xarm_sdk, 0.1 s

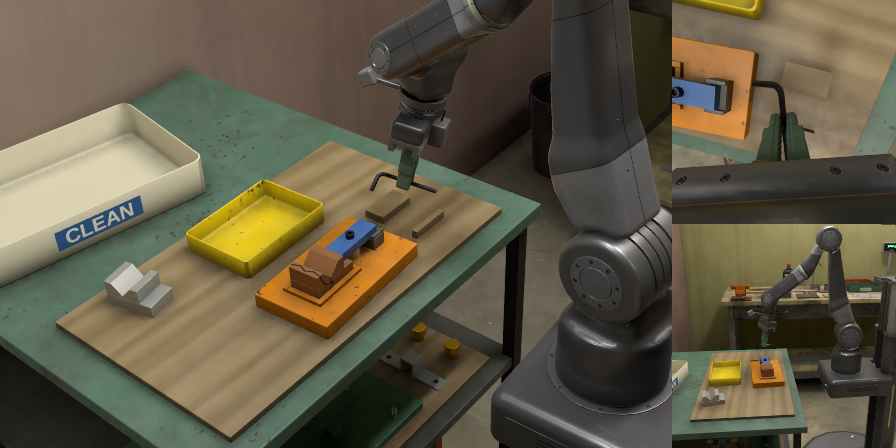R 447 -85 99, 17 11 -98, 29 -96 -6, 5. Base. Camera -311 938 939, 54 -61 -58, -78 -62 -7
arm.set_servo_cartesian([446.6, -84.7, 98.5, -176.3, -11.1, 16.0])
arm.set_gripper_position(42)
base.move(0.0, 0.0, 0.0)

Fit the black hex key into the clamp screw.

arm.set_servo_cartesian([443.1, -73.9, 108.7, -184.8, -12.7, 21.7])
arm.set_gripper_position(3)
